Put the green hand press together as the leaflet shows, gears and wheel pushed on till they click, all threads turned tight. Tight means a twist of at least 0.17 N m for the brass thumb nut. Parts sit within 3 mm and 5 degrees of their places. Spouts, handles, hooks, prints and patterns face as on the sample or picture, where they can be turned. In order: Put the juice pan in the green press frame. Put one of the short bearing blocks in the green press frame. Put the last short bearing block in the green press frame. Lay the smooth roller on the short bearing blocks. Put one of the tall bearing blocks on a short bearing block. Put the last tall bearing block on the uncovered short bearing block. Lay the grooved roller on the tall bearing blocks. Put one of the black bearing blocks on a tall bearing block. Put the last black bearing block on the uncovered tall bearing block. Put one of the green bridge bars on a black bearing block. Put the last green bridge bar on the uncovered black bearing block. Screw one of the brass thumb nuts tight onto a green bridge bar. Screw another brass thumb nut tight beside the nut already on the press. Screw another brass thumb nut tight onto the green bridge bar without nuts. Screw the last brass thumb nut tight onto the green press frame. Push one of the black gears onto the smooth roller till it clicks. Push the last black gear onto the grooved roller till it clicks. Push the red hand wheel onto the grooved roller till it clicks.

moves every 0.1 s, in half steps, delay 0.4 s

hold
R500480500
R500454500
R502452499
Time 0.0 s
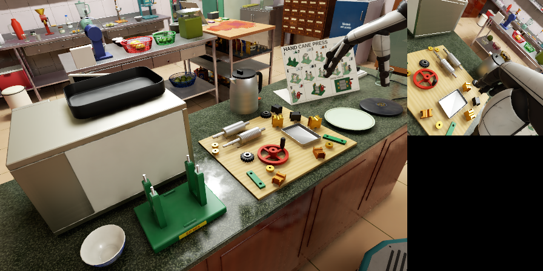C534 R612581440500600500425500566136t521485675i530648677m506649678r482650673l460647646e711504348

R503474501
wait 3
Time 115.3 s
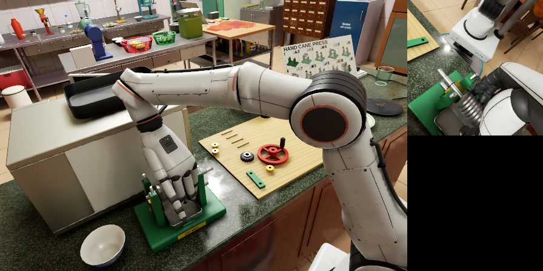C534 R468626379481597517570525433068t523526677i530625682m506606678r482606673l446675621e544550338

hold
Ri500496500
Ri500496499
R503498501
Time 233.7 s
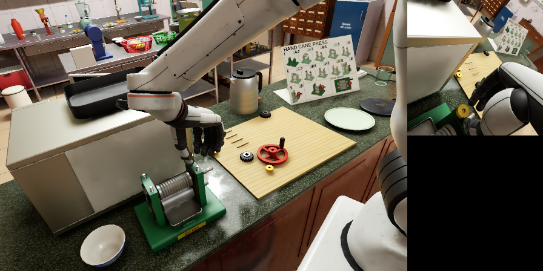C534 R483609392501600500549499587027t521542676i530590678m506591678r482592673l461594656e554494328

R478500474t502504500
R505498465t500501500
R537496473t499499500
R550498471
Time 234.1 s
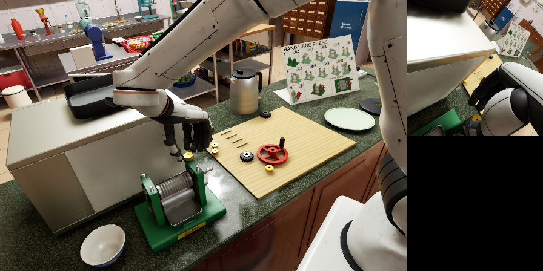C534 R474609397502600500549499587028t521541677i530591678m506591678r482592673l461594656e546497331

R546498472m500495498
R541500497m500499499
R529498526499498498500i500495499
R507498529499484498500i500498500
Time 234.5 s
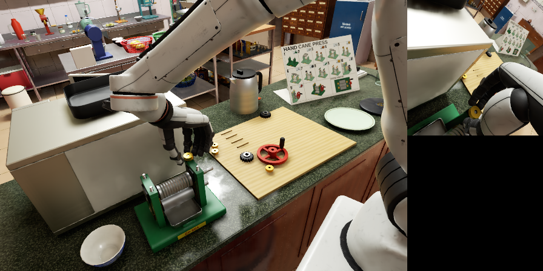C534 R476609391502600500550499587028t522543676i530592678m506592679r482592673l461594656e547496330

R486500514500470500500
R476498504500464500500
R478498500500464500500
R483498497500464500500t502502500m500500501
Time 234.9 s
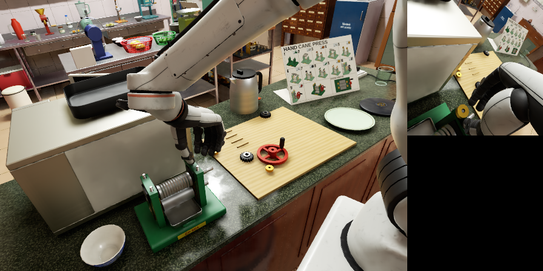C534 R483609392502600500548499588027t522542676i530590678m506590677r482592673l461594656e554494328

R489498495499466503500
R495498496499480503500t502503500
R502498499t501501500
Rt499500500
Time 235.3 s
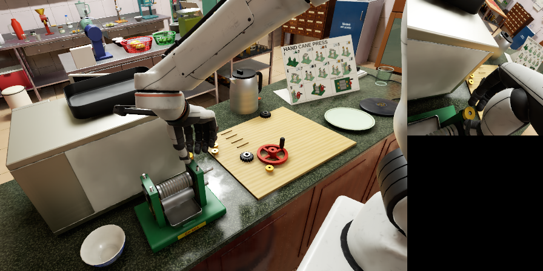C534 R478610393503600500523499597028t520541677i530590678m506590677r482592673l461594656e557493327

Rt499500500
Rt499503500i500498500m500496500r500497500l500496500
R501498502t500505500i500496500m500494500r500495500l500494500
Rt500501500i500495500m500494500r500495500l500494500
Ri500495500m500494500r500495500l500494500
